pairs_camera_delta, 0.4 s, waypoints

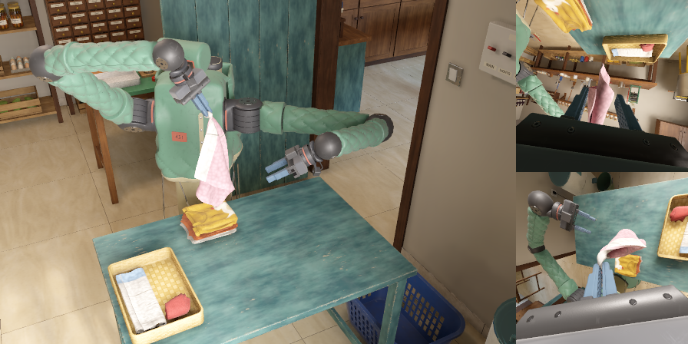R -156 -184 1556, 45 68 58, -67 69 -29, 4. L 40 6 1681, -87 43 24, 3 54 -84, 48. Base. Camera 1282, -1 -84 -54

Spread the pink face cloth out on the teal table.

R: position x=+0 y=+3 z=+2 rotation rx=-8.3 ry=-12.0 rz=-6.8 grip=-4 | L: position x=-2 y=+0 z=-4 rotation rx=+0.5 ry=+3.3 rz=+1.4 | base forward=+0 left=+0 turn_left=+0.0
